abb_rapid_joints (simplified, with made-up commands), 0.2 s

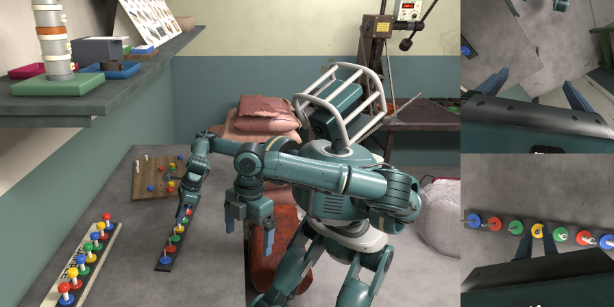R joints 93 78 -84 126 -105 93 78, 409 -359 63, 29 -19 -94, -52 -86 1, 21. L joints 124 12 -102 67 -58 99 -126, 492 43 232, 0 0 -100, 0 100 0, 110. Torso joints 239. Base. Camera 1004 509 752, -64 -66 -40, -72 70 0
T_ROB_R: MoveAbsJ [93.0,77.8,-84.1,125.7,-104.7,93.3,77.5], v10, fine, tool0;
T_ROB_R: g_MoveTo 20.7;
T_ROB_L: MoveAbsJ [124.0,11.7,-101.9,67.1,-57.8,99.0,-125.5], v10, fine, tool0;
T_ROB_L: g_MoveTo 110.0;
Set_torso [239.0];
Set_base [0.0,0.0,0.0];

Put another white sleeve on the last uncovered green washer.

T_ROB_R: MoveAbsJ [95.9,80.1,-80.7,124.5,-101.1,96.9,73.3], v200, fine, tool0;
T_ROB_L: MoveAbsJ [124.0,11.7,-101.9,67.1,-57.7,99.0,-125.5], v10, fine, tool0;
Set_base [0.0,-0.1,0.0];
